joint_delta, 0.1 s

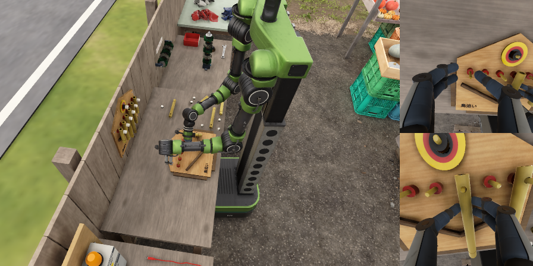R joints -37 -6 92 29 -60 128, 357 41 846, -1 -4 -100, -17 -98 5, 17, tips 0 -17 145, 12 16 146, -12 17 146. L joints 6 1 94 40 -104 81, 459 194 912, 0 0 -100, -16 -99 0, 29, tips 0 24 145, 12 -23 147, -12 -23 146. Torso joints 773. Base. Camera 346 1009 2225, -4 -61 -79, -100 1 4

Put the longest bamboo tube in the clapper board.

R500502488503510494502t500498500i500502500m500502500 L500500500500500500501t500500500i500500500m500500500 B500500500
